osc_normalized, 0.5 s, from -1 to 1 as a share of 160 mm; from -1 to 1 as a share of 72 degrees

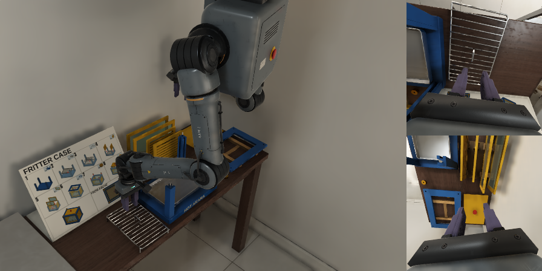R 360 -310 319, 0 0 -100, 100 0 0, 42. L 283 226 110, 0 0 -100, 31 95 0, 31. Base. Camera -373 1105 1195, 32 -76 -57, -90 -44 7

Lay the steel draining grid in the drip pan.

[0.000, 0.000, 0.000, 0.000, 0.000, 0.000, 0.11, -0.054, 0.007, -0.021, 0.000, 0.000, 0.000, 0.33, 0.000, 0.000, 0.000]
